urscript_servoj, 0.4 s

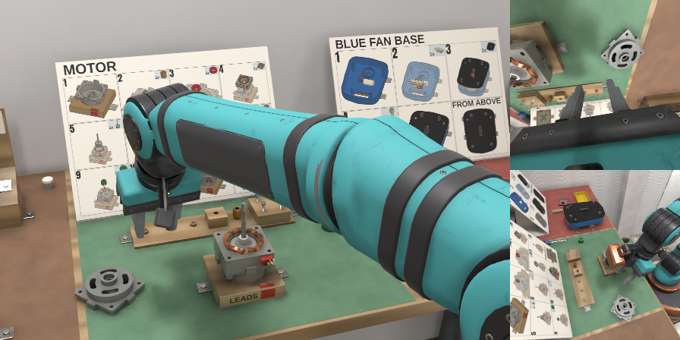R joints -5 -16 120 -5 55 11, 565 31 124, 36 -3 -93, 7 100 -1, 40. Camera -180 280 655, 76 -43 -49, -48 -88 2
servoj([-0.0892, -0.2776, 2.0975, -0.0788, 0.9531, 0.1950])
rq_move(161)

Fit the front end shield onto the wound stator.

servoj([-0.2226, -0.1898, 2.1334, -0.1066, 0.8437, 0.2836])
